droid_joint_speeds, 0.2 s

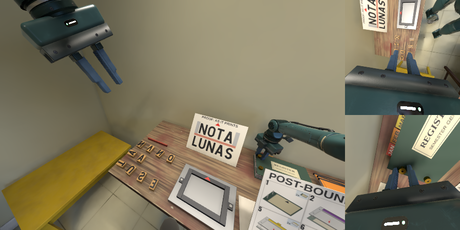R joints 80 50 -108 45 105 -67 -105, 534 -504 51, 0 0 -100, -99 -14 0, 25. L joints 142 46 -100 102 -47 88 -68, 379 133 513, 16 -33 -93, -75 57 -33, 24. Torso joints 442. Base. Camera 119 -2 591, 84 -2 -54, -2 -100 0

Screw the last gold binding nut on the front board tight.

[-0.01, -0.02, 0.01, -0.05, 0.01, -0.01, -0.05, 1.00, 0.00, 0.00, 0.00, 0.00, 0.00, 0.00, 0.00, 0.79, 0.000, 0.000, 0.000, 0.00]
